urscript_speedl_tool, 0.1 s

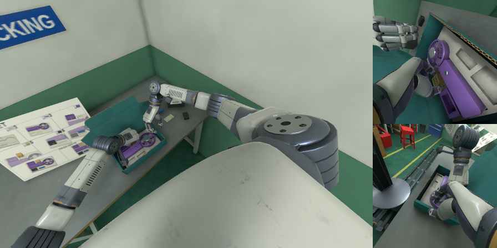R -161 617 380, 22 95 -21, -69 0 -72, 20, tips 15 29 124, 24 64 126, 7 65 126, -10 40 66, -22 39 59. L -314 680 337, -36 89 28, -73 -9 -67, 16, tips 16 -26 124, 16 -68 125, 7 -45 63, -10 -43 56, -22 -42 51. Base. Camera 1518, 0 83 56, 100 0 0

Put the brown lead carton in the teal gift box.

speedl(in_tool([0.000, 0.000, 0.000, 0.00, 0.00, 0.00]), a=5) # right
rq_move(202) # right
set_thumb([0.000, 0.000, 0.000]) # right
set_index([0.000, 0.000, 0.000]) # right
set_middle([0.000, 0.000, 0.000]) # right
set_ring([0.000, 0.000, 0.000]) # right
set_little([0.000, 0.000, 0.000]) # right
speedl(in_tool([0.000, 0.000, 0.000, 0.00, 0.00, 0.00]), a=5) # left
rq_move(214) # left
set_thumb([0.000, 0.036, 0.005]) # left
set_index([-0.001, -0.036, 0.005]) # left
set_middle([0.000, 0.000, 0.000]) # left
set_ring([0.000, 0.000, 0.000]) # left
set_little([0.000, 0.000, 0.000]) # left
set_base([0.000, 0.000, 0.00])
